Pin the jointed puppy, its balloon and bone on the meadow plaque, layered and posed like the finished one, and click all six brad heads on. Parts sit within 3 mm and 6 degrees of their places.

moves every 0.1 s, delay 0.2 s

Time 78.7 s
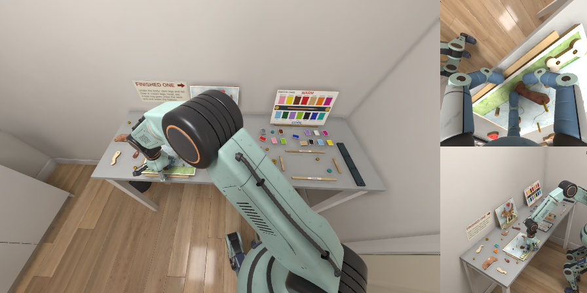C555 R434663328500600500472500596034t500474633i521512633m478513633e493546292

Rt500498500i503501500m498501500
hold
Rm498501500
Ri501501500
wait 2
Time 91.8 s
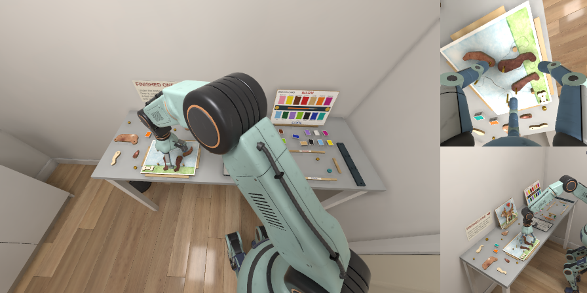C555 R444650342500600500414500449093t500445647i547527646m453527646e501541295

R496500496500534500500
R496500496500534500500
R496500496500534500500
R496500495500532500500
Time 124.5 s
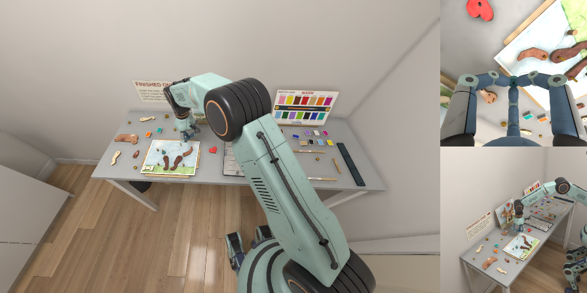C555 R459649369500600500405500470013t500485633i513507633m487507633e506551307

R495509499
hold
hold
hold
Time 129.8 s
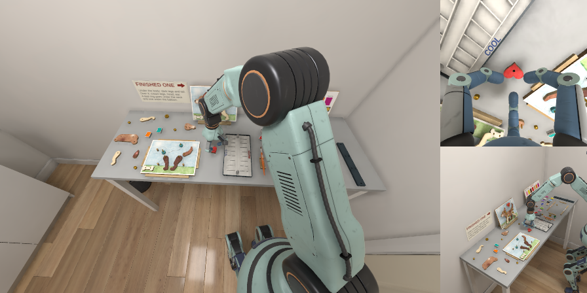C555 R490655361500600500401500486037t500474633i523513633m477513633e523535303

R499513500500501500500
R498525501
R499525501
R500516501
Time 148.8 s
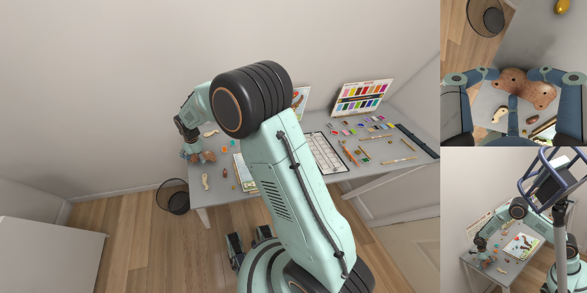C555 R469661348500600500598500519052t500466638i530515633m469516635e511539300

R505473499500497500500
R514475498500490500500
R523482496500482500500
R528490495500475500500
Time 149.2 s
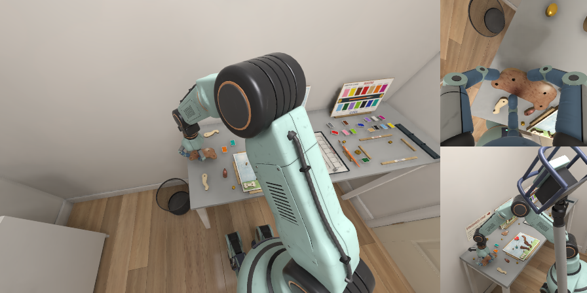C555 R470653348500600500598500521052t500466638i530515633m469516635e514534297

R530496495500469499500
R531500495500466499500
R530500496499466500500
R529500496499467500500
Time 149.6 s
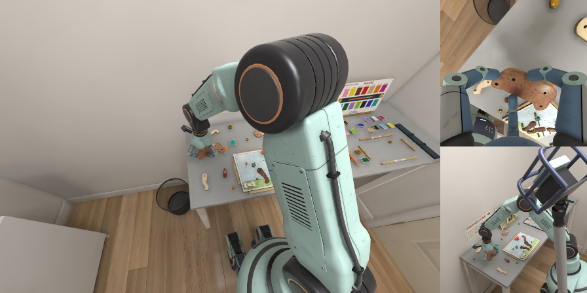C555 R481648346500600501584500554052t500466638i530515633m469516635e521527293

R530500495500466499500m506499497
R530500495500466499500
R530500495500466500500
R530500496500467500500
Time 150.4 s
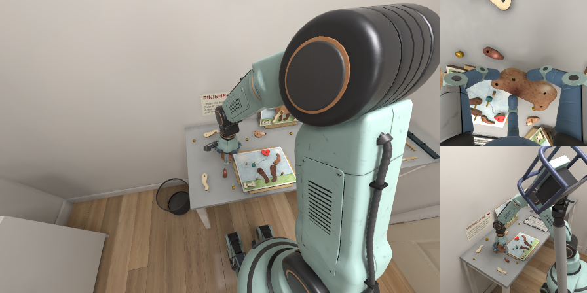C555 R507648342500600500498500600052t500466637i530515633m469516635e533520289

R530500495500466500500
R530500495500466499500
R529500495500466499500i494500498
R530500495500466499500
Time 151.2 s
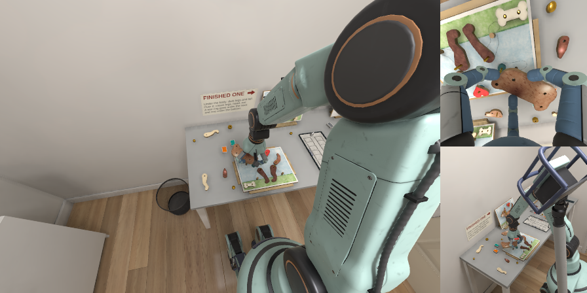C555 R534648338500600500413500550052t500466637i530516633m469516635e543516284

R532500495501467499500
R536500494500472500500
R540501493500478500500
R532505495500488499500
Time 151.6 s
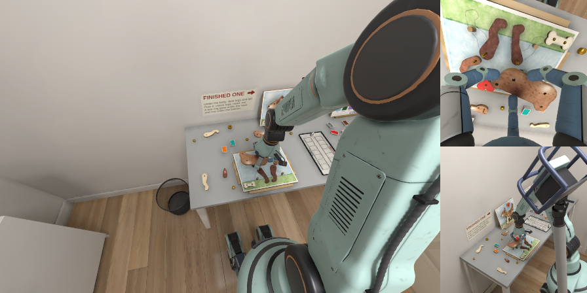C555 R548648336500600500400500502052t500466637i530516633m469516635e548515283

R519508497
R508506499
hold
hold
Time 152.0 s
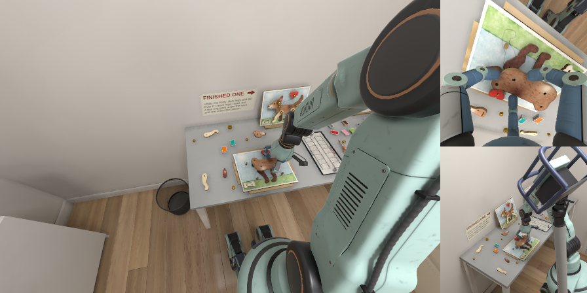C555 R561650334500600500402500482052t500466637i530516633m469516635e552516284

hold
R496500509
R492500517
R494500513
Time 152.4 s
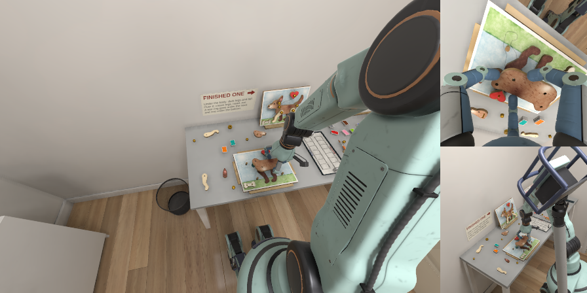C555 R562651334500600500402500482052t500466637i530516633m469516635e552516284

hold
hold
hold
R502500495
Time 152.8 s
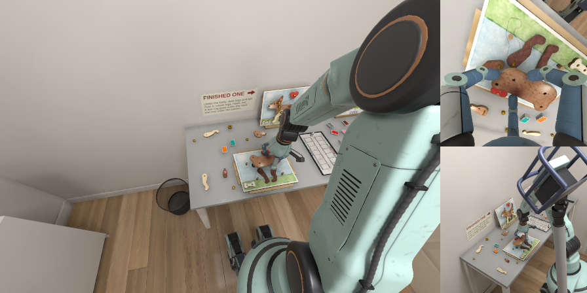C555 R560651338500600500402500482052t500466637i530516633m469516635e552517287

R504500491
R505500489
R504499491500499500500
R502500494
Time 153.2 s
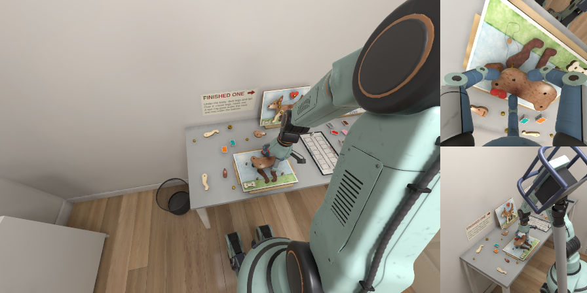C555 R560651336500600500402500482052t500466637i530516633m469516635e552517286

hold
hold
hold
R500505501
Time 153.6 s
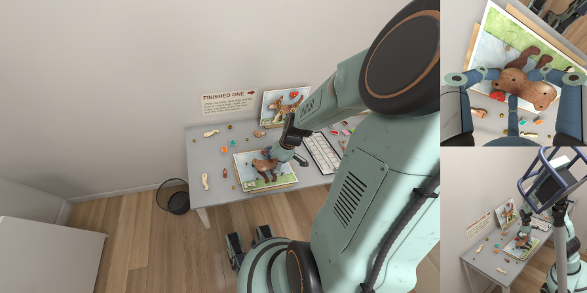C555 R561651334500600500402500481052t500466637i530516633m469516635e552516284

R500511501
R500510500
R500506500
R500504500
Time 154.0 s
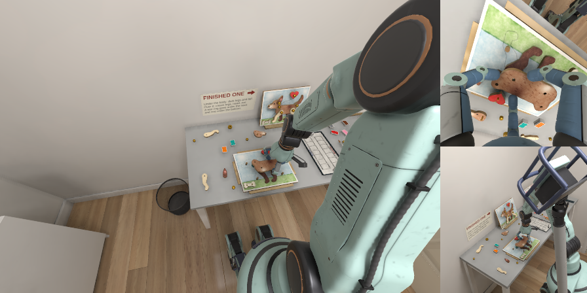C555 R561654334500600500402500481052t500466637i530516633m469516635e552517286

R500504500
R500506500
R500509500
R500511500t500500501
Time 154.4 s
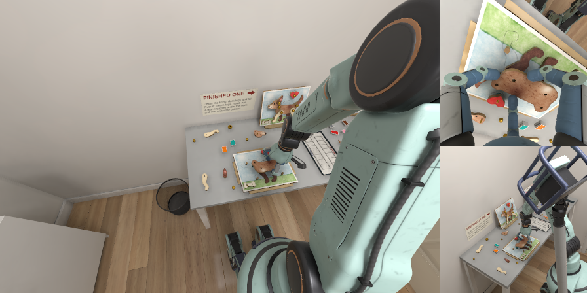C555 R561655334500600500402500481052t500466637i530515633m469516634e553518288

R500511500
R500509500t500502498i495498499m505498498
R500504500t500503496i497498500m503498499
R500502500t500503496
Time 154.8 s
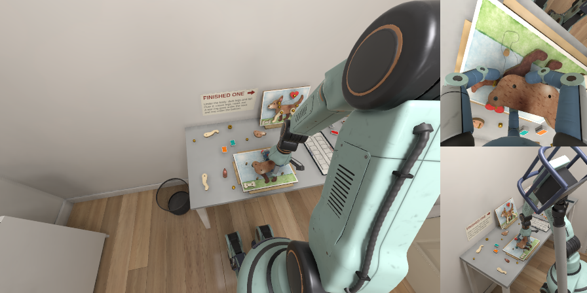C555 R562659334500600500402500481046t500466638i525515632m475515632e553520291

Rt500502497i498499500
Rt500502498i498499500m502499500
Rt500501498
hold
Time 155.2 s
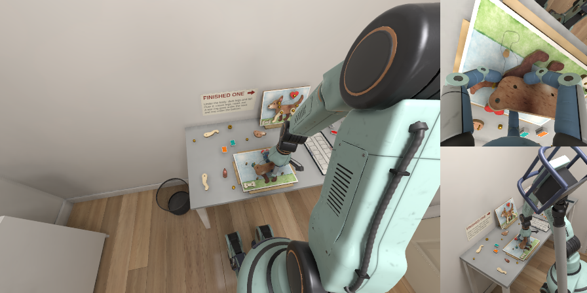C555 R562660334500600500402500481040t500469634i523513632m477514632e553521292

Rt500503499i496498499m503498500
hold
hold
Ri499499500
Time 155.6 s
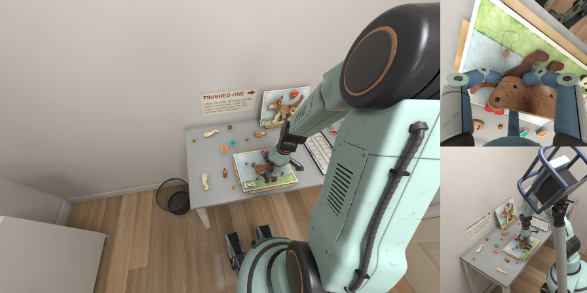C555 R562660334500600500402500481036t500471632i521512632m479512632e553521292

Rt500498501i503502501m497502501
Rt500495502i508504503m492505503
Rt500494502i509505503m491505503
Rt500496502m493504502
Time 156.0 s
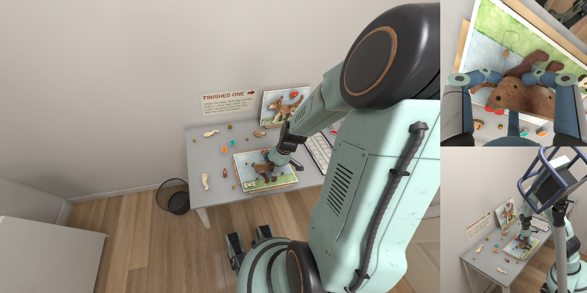C555 R562660334500600500402500481035t500472632i521512632m479512632e553521292

hold
hold
hold
R500500501
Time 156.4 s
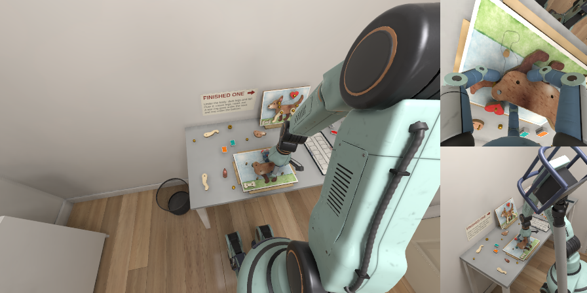C555 R562660334500600500402500481050t500467635i529516635m472516634e553521292

R500500502
R499500502
R499500502
R500500503
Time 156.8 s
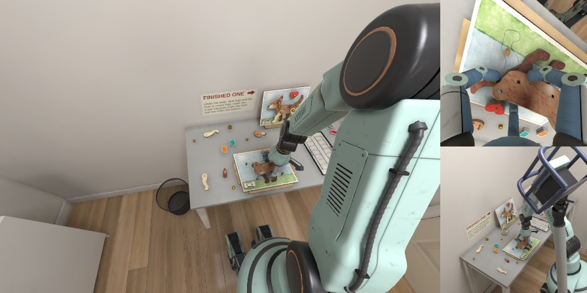C555 R562660334500600500402500481051t500467635i529517635m471517634e553521293

R500500503
hold
R499500501
hold
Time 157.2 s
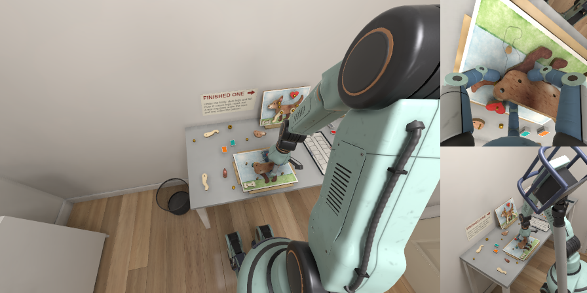C555 R561660336500600500402500481051t500467635i529517635m471517634e553521293

R500500500
Ri499501500
hold
hold
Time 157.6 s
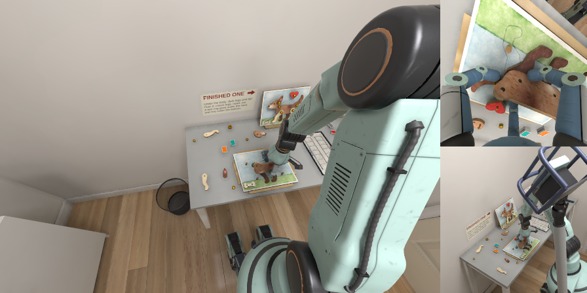C555 R561660336500600500402500481051t500467635i529517635m471517634e553521293

hold
R500501499i500499500
R500501498
hold
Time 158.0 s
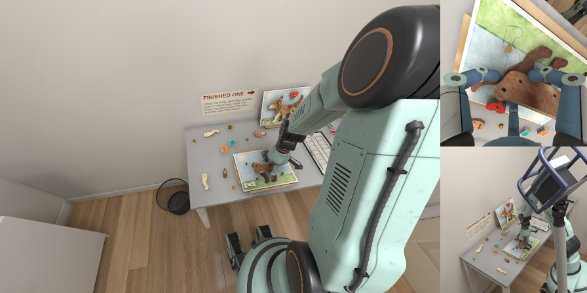C555 R561660336500600500402500481051t500467635i529517635m471517634e553521293

hold
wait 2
R500500501
R500500502
R500500502
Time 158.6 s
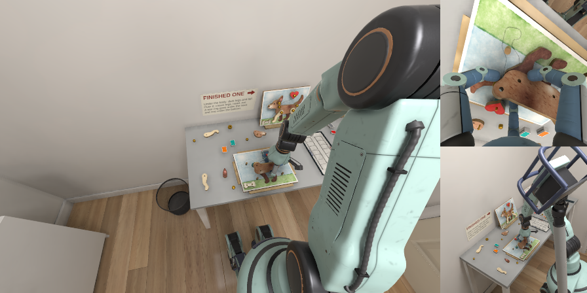C555 R561660335500600500402500481051t500467635i529517635m471517634e553521293

hold
R500500501
hold
hold
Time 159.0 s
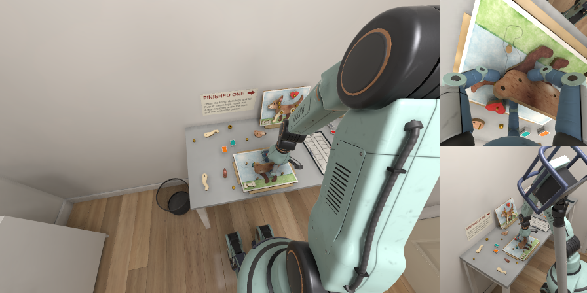C555 R561660336500600500402500481051t500467635i529517635m471517634e553521293

Ri499500499
R500500499
R500500498i499501499
hold
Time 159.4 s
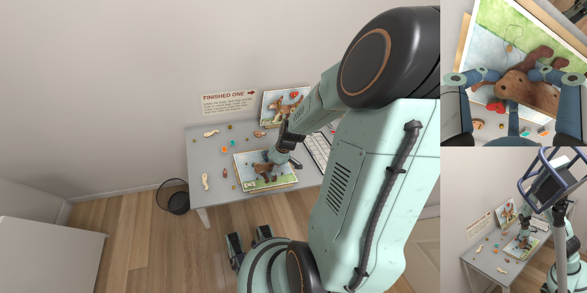C555 R561660336500600500402500481051t500467635i529517635m471517634e553522294

R500500499
hold
Ri501500500
hold
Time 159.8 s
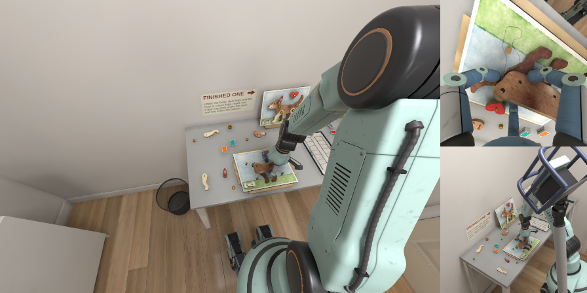C555 R561661335500600500402500481051t500467635i529517634m471517634e553521293

hold
hold
R500500499
hold
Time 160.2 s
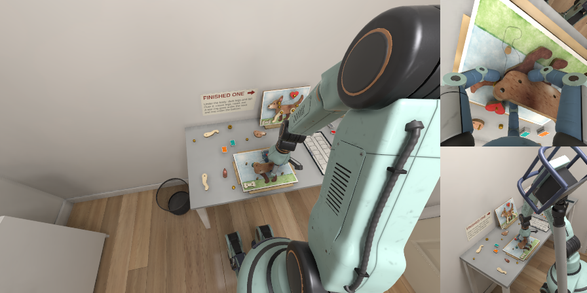C555 R561661335500600500402500481051t500467635i529517634m471517634e553521293

R500500499
R501500499
R501499499
R500499499
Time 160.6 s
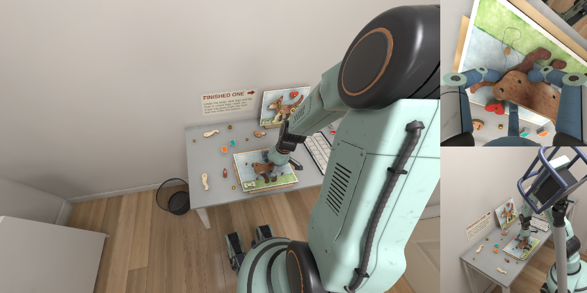C555 R561661335500600500402500481051t500467635i530517634m471517634e553521293

hold
hold
hold
R500500501
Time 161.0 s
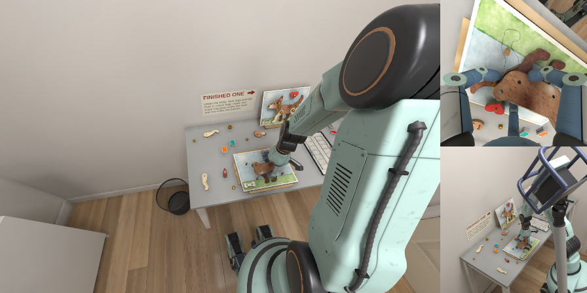C555 R561660335500600500402500481051t500467635i530517634m471517634e553521293

R500499502
R500499502i499499501
R499499502
R499499502
R500499502
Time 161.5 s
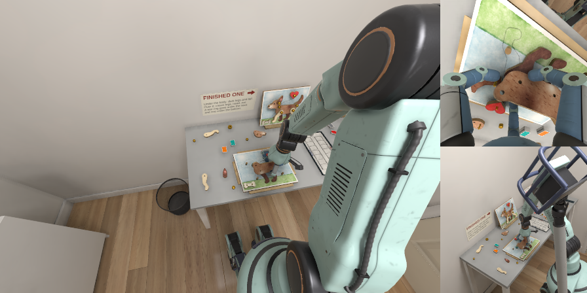C555 R561660335500600500402500481051t500467635i530517635m471517634e553521293

R500499502
hold
R499500501i499500499
hold
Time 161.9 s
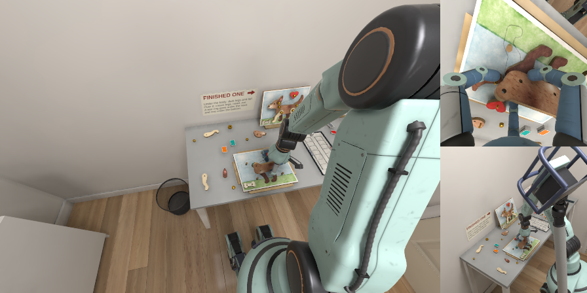C555 R561660336500600500402500481051t500467635i530517635m471517634e553521293

R500500501
Ri499500499
hold
Ri498500499
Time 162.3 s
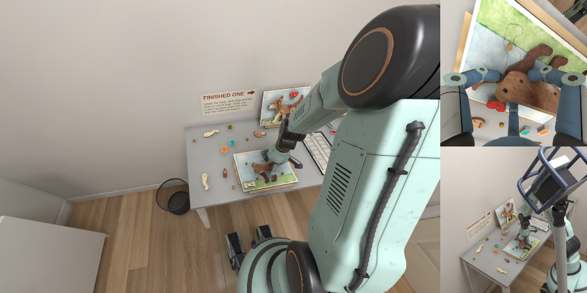C555 R561660336500600500402500481051t500467635i530517635m471517634e553521293

hold
hold
Ri499500500
hold
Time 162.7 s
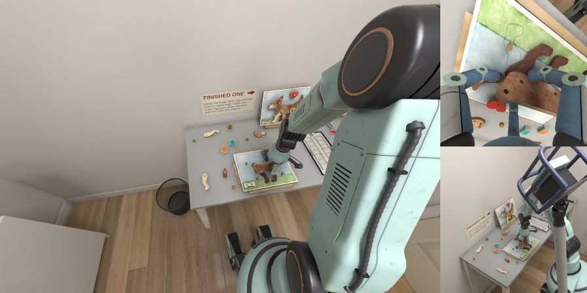C555 R561660336500600500402500481051t500467635i529517634m471517634e553521293

R500501500
R499502500
R499503500
R499504499
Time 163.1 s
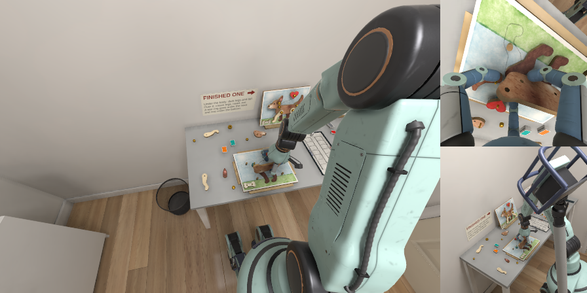C555 R561660336500600500402500481051t500467635i529517634m471517634e553521293

R499503499i501500500
R499502499
R499502500
hold
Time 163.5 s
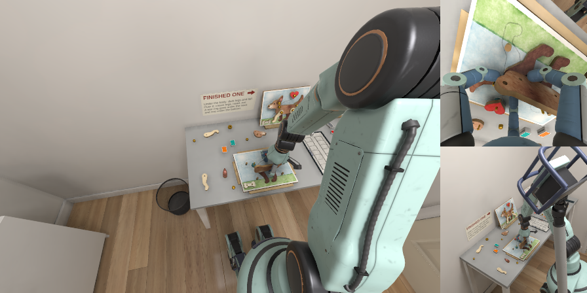C555 R561661336500600500402500481051t500467635i529517634m471517634e553522294

R500501499
R500501498i500501501
R501500497
R501500497
hold
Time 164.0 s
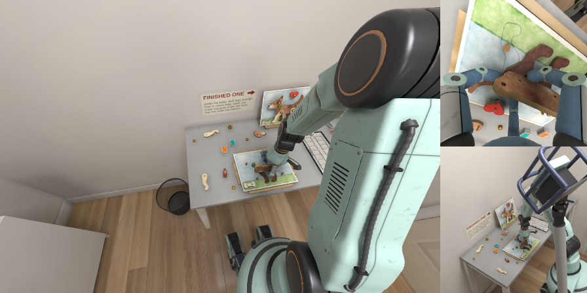C555 R560662336500600500402500481050t500467635i529516634m471517634e553522294

hold
Ri501501502
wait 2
R501499499
R502497500i502501501
R504494501
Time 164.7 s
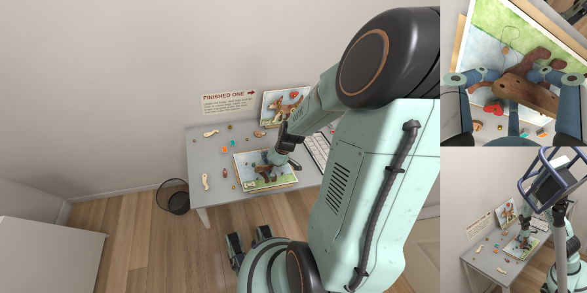C555 R561661335500600500402500481050t500467635i528517634m471517634e553522294

R507491502i500500499
R507487501
R506483501
R503478500
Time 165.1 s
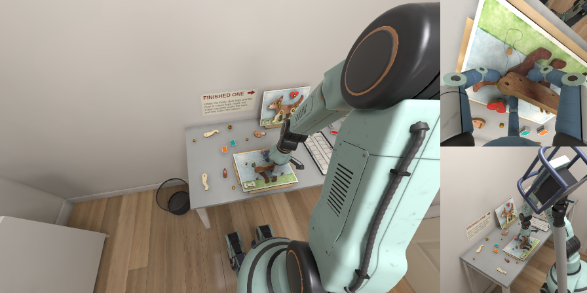C555 R563659335500600500402500481051t500467635i530517635m471517634e554520292

R501476500500501500500
R499480500500504500500
R497485500500508500500
R496487500500510500500
